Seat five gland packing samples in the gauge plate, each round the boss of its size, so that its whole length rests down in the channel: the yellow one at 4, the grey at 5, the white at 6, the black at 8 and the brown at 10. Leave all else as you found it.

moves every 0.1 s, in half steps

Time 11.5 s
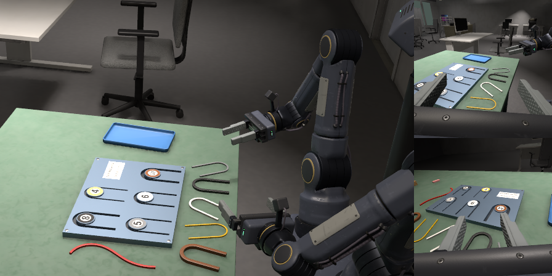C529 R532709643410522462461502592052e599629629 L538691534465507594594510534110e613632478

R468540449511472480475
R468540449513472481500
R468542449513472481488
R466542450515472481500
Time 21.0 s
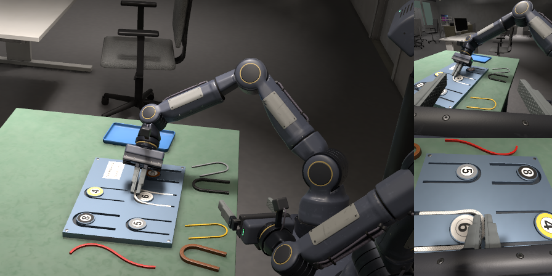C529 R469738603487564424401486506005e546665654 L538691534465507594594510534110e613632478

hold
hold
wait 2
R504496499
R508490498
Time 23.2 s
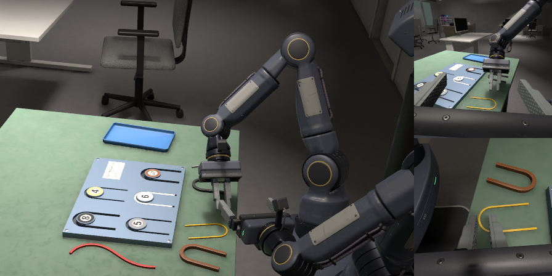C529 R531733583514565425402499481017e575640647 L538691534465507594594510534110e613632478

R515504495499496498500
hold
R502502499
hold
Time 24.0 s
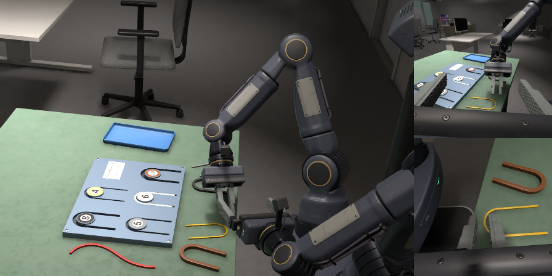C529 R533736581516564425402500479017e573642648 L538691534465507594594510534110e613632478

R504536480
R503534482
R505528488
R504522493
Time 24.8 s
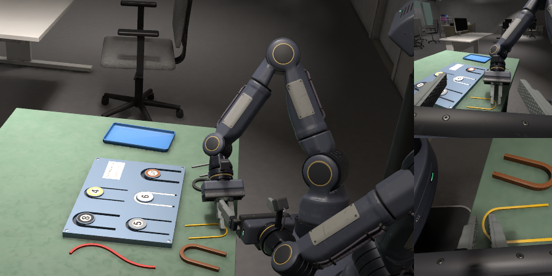C529 R534743577516564425402500479017e565647650 L538691534465507594594510534110e613632478

hold
R502502499
hold
hold
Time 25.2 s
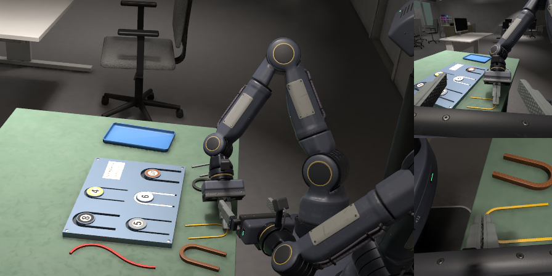C529 R534743577516564425402500480001e566647651 L538691534465507594594510534110e613632478

hold
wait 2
R498492499499500504500
R493482498498500509500
R489468497498500513500
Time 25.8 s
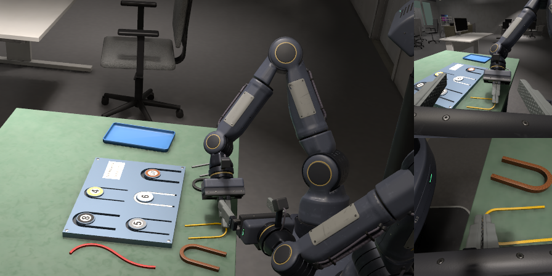C529 R533741577514564425402497480001e568645650 L538691534465507594594510534110e613632478

R482454497497500518500
R475436495494500523500
R470422492494500529500
R467416493495500531500
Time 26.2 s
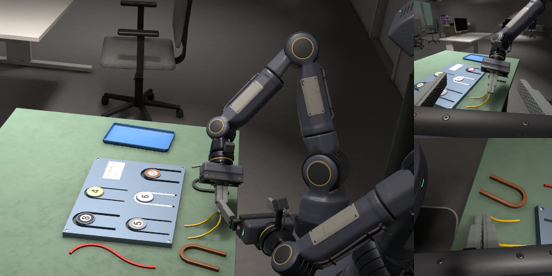C529 R529730576505563423403483480001e578639646 L538691534465507594594510534110e613632478

R463414494493500531500
R457428503494502527500
R447440512494504523500
R436456523497506518500
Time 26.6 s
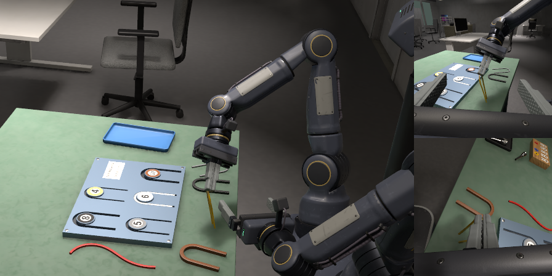C529 R518711576489559420410460483001e587635642 L538691534465507594594510534110e613632478

R429474534497510511500
R420488545498512507500
R414498553499514502500
R410504556500516500500
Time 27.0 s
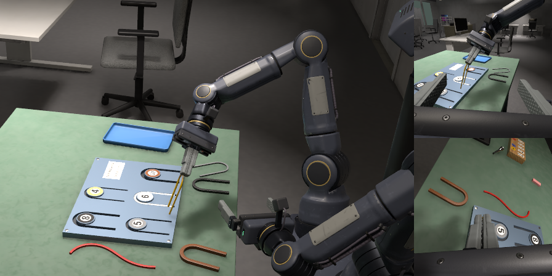C529 R503707584480557421411455489001e580638646 L538691534465507594594510534110e613632478

R410504556500516500500e452530529
R416504553500514500500
R421504551501514502500
R431502542501512502500
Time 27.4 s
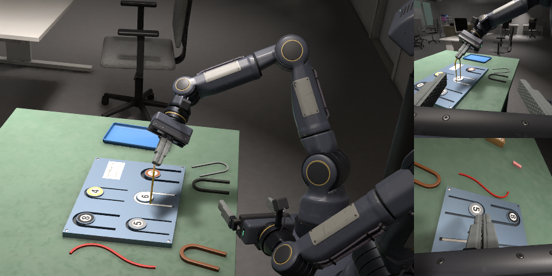C529 R481708597471557423411455500001e570645651 L538691534465507594594510534110e613632478

R447502533500510500500
R463502524
R479502515501504502500
R489500505
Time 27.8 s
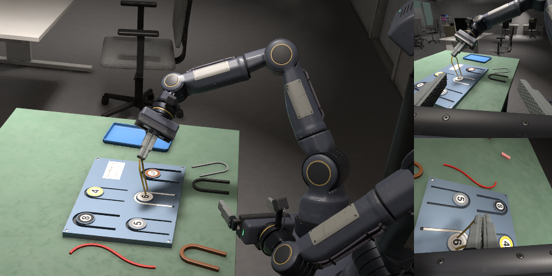C529 R472708603467557425411455504001e565648652 L538691534465507594594510534110e613632478

R498500501
hold
hold
hold
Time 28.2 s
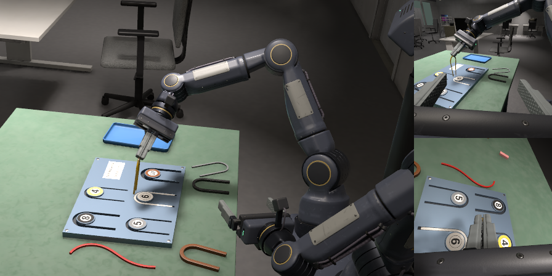C529 R472708603467557425411455505001e565648652 L538691534465507594594510534110e613632478

hold
hold
hold
hold
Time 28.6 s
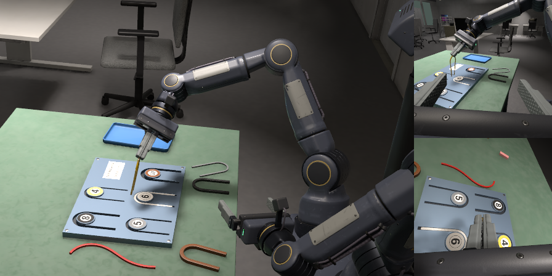C529 R472708603467557425411455505001e565648652 L538691534465507594594510534110e613632478

hold
hold
R492504500
R482508501
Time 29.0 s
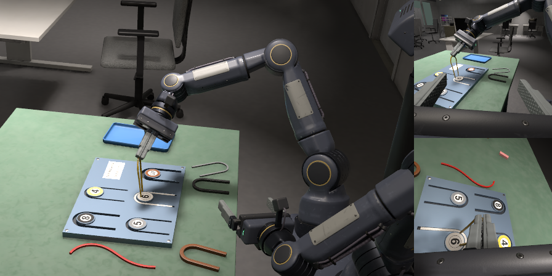C529 R471709603467557425411455505001e564649652 L538691534465507594594510534110e613632478

R465512502499500498500
R451514504
R440516503499500498500
R437516504501500496500
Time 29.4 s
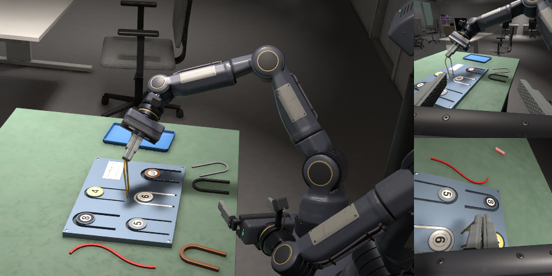C529 R461711604468557425410456505001e555655652 L538691534465507594594510534110e613632478

R435518505500502494500
R438522502500502494500
R440528501498500494500
R444534502498500494500
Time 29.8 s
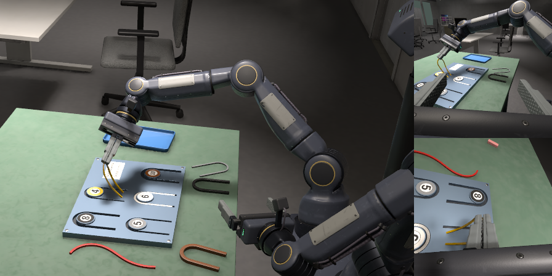C529 R447716604471559425408461505001e541666648 L538691534465507593594510534110e613632478

R449542503500502494500
R452548502500502494500
R461556501500500494500
R471560502500500494500
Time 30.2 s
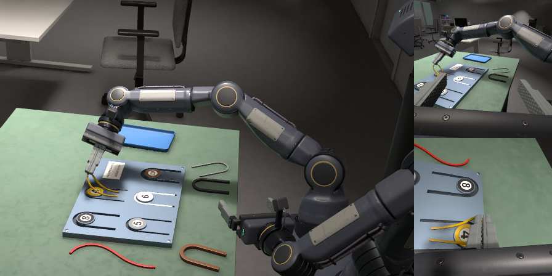C529 R437725605473560425406465505001e529682642 L538691534465507593594510534110e613632478

R484554501
R494544500499500496500
R502530501
R508520498
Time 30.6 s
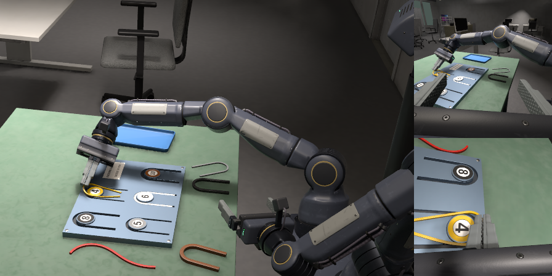C529 R434736605476561424405469505001e525691640 L538691534465507594594510534110e613632478

R508508500
R506504500500500500510
hold
hold
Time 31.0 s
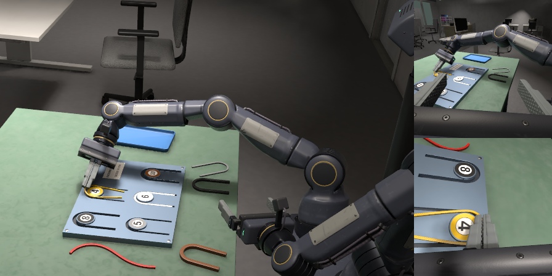C529 R434737605476561424405469505006e526690641 L538691534465507594594510534110e613632478

R503500497
hold
hold
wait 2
R504496501
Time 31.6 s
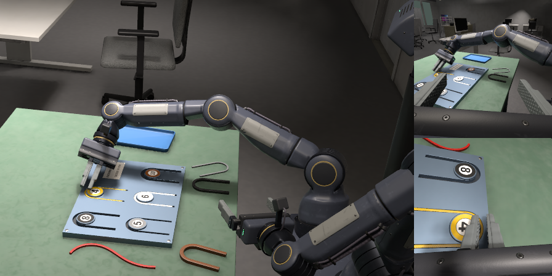C529 R435737605476561424405469505011e526689641 L538691534465507594594510534110e613632478

R509490502
R523484506501500498500
R541478513501500496503
R563478523500502494500
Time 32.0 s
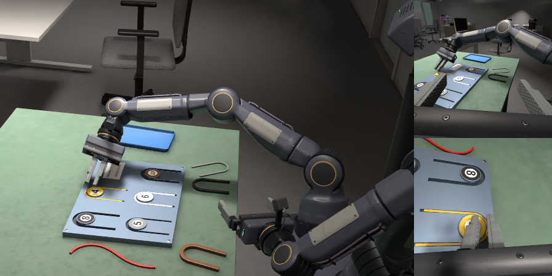C529 R439734607477562425404471505011e529683644 L538691534465507594594510534110e613632478

R578482529500500492505
R588484534499500490500
R595486538498500488504
R597486538498498488500e565450535
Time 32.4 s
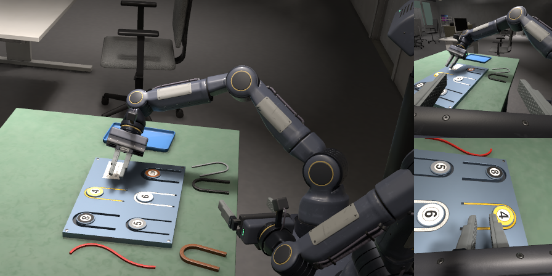C529 R457730614481562424403477506019e543669653 L538691534465507594594510534110e613632478

R597488538500498487500
R595492538500498487500
R594494536498500488500
R594502536498500488500
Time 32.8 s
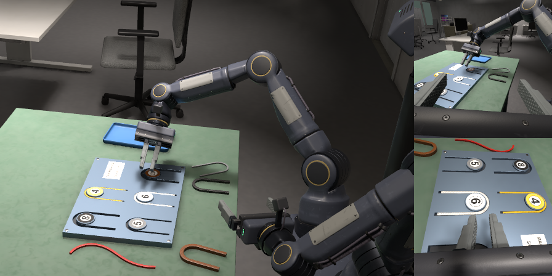C529 R478728622486564424401486506019e557658658 L538691534465507594594510534110e613632478

R594508536498498488503
R595514538498498488500
R594518536501498489500
R585518533501498489500
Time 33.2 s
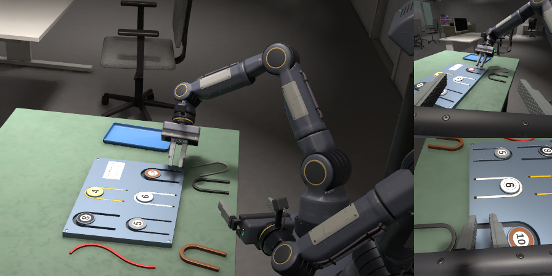C529 R498730630492564424400494506019e567652659 L538691534465507594594510534110e613632478

R575516527499498490500
R554512521
R535508512501500496500
R518506505
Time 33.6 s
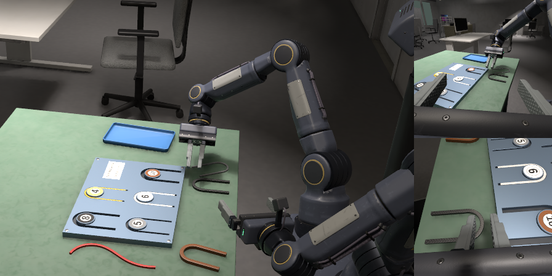C529 R509733634495564423400499506022e572649659 L538691534465507594594510534110e613632478

R507502502
hold
hold
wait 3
R500502500
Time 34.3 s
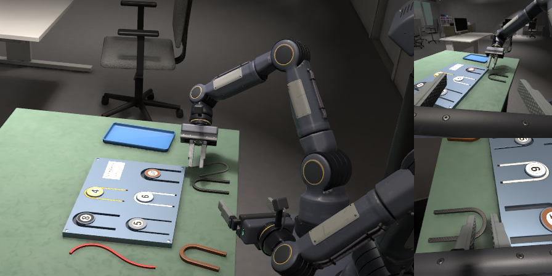C529 R511733635496564424400500506022e573649659 L538691534465507594594510534110e613632478

hold
hold
R501500498
hold
R501504498
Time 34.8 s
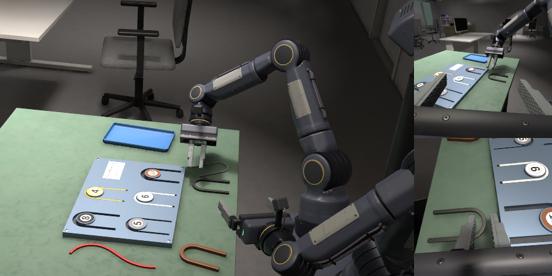C529 R510733635496564424400500506022e572649659 L538691534465507594594510534110e613632478

R502512493
R502524485
R502534479
R500536479e493514511
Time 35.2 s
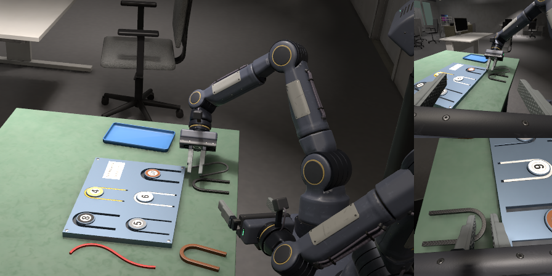C529 R510738632496564424400500506022e571651660 L538691534465507594594510534110e613632478

R499532484
R501524489
R502516493
hold
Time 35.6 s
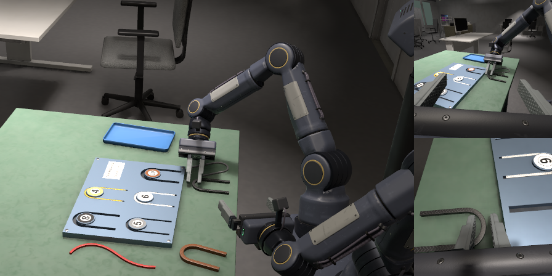C529 R510743630496564424400500506022e569653661 L538691534465507594594510534110e613632478

R502504499
R502502499500500500478
hold
hold
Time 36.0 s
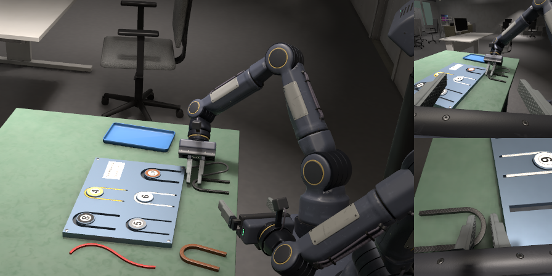C529 R510743630496564424400500506018e569653662 L538691534465507594594510534110e613632478

hold
hold
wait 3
R504492499499500504500
R506482498500500508500
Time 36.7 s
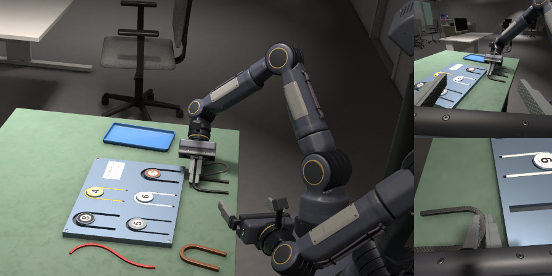C529 R510743630495564423400499506007e570653661 L538691534465507594594510534110e613632478

R510468499502500512500
R512454498501500516500
R516438499501500525500
R518426499500500529500
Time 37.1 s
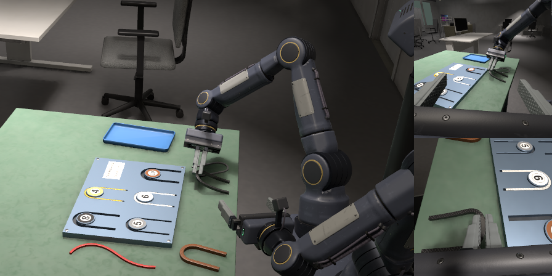C529 R513733630486564424401486506007e578646657 L538691534465507594594510534110e613632478

R517418495501500531500
R514418492501498531500
R505428482500498529500
R494442473501500523500
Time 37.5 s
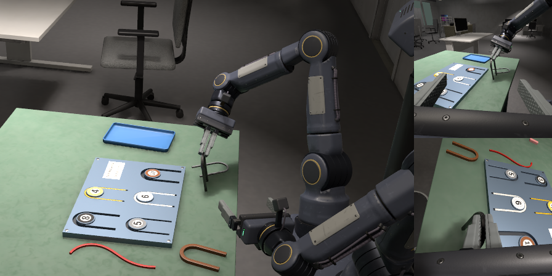C529 R515717628474561425406466505007e590636646 L538691534465507594594510534110e613632478

R477458459501500516500
R465474448500500513500
R451488435
R443498427
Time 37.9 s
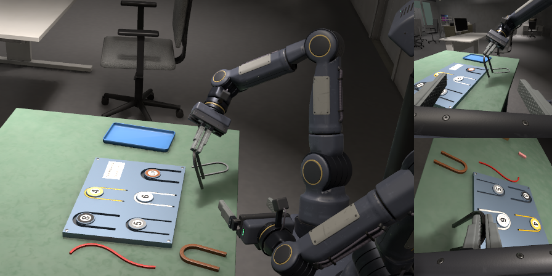C529 R507709616467557425411455505007e591635643 L538691534465507594594510534110e613632478

R439502422
R439502422
R437502423
R437502423
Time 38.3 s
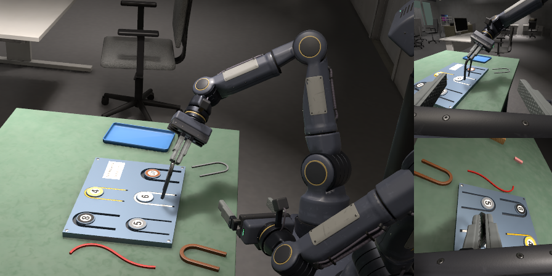C529 R494709599467557425411455505007e581639647 L538691534465507594594510534110e613632478

R440502424
R439504422e435528507
R440504426
R444502431
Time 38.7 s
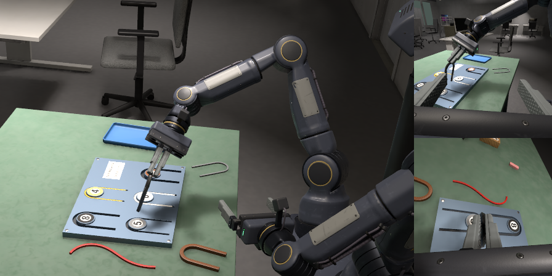C529 R480709583467557425411455505007e567644649 L538691534465507593594510534110e613632478

R454502443
R463502453
R474502470
R484502482
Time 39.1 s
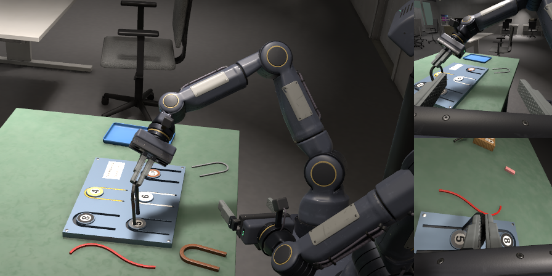C529 R472710573467557425411455505007e558648645 L538691534465507594594510534110e613632478

R493502492
hold
hold
hold
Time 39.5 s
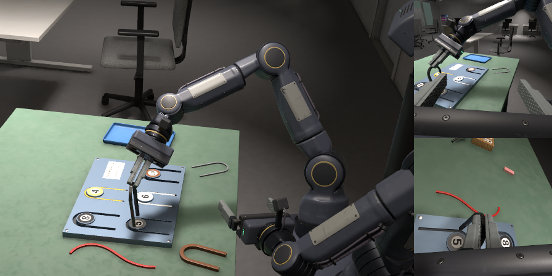C529 R470710571467557425411455505007e557648644 L538691534465507594594510534110e613632478

hold
hold
R504500501
hold
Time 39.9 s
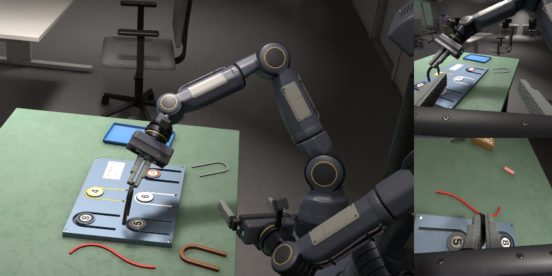C529 R470710571467557425411455505007e557648644 L538691534465507594594510534110e613632478

R502500501
hold
hold
hold
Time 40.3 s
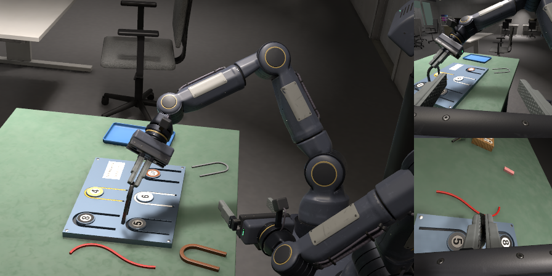C529 R470710571467557425411455505007e557648644 L538691534465507594594510534110e613632478

hold
hold
hold
hold
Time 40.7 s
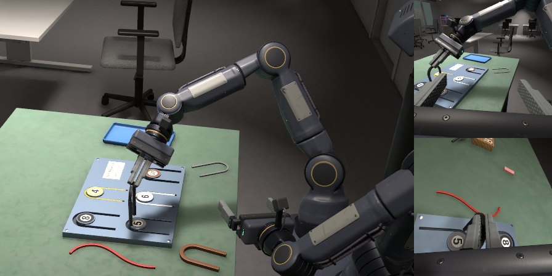C529 R470710571467557425411455505007e557648644 L538691534465507594594510534110e613632478

hold
hold
R492506500
R478510503
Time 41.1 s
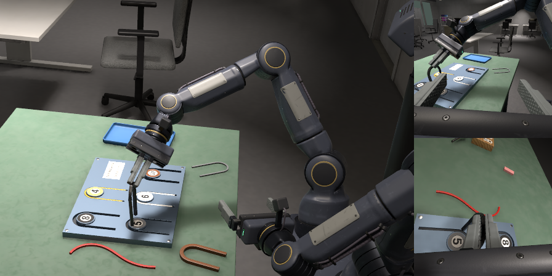C529 R470710571467557425411455505007e556649644 L538691534465507594594510534110e613632478

R459514504
R443516505501500498500
R432518504500500494500
R428518503499502490500
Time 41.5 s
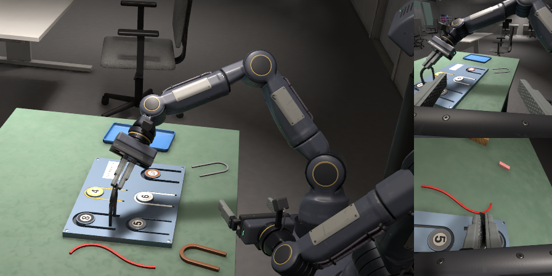C529 R458713572469558425410458505007e546655641 L538691534465507593594510534110e613632478

R430520504499502490500
R432524504499500490500
R435536505498500488500
R440544503498500488500
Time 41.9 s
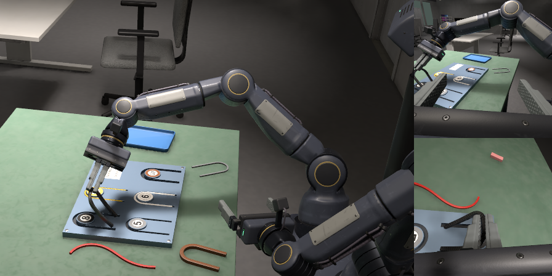C529 R444718573473560425406465505007e532668634 L538691534465507593594510534110e613632478

R449550503498500488500
R457558503500502487500
R471558500501502489500
R484554501499500490500
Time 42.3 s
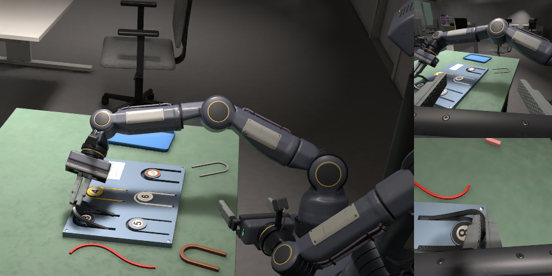C529 R433731573480563425403476505007e522685626 L538691534465507593594510534110e613632478

R496542501
R504528501499500496500
R509510502
R508506500500500500510
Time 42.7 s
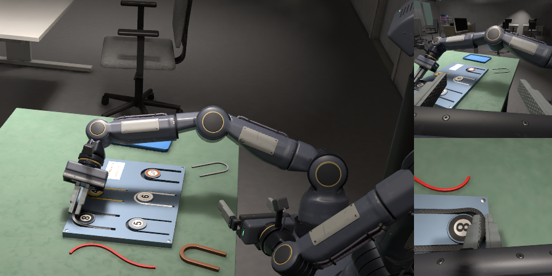C529 R433737574483563424402480505007e520690625 L538691534465507594594510534110e613632478

R504502501500500500508
hold
hold
hold
